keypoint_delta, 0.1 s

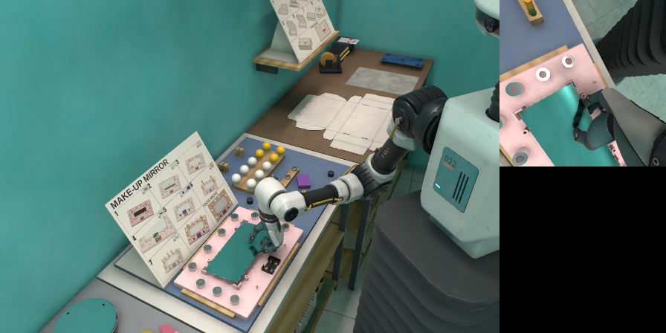R -8 963 893, -64 77 7, 76 64 -9, 24, tips 15 28 124, 24 69 126, 6 66 125, -10 40 62, -21 39 56. Base. Camera 1024, -2 60 80, 100 3 0

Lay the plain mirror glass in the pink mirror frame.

R498499499509510500504502500t500501500i499499500m500500500r500500502l500500503 B500500500
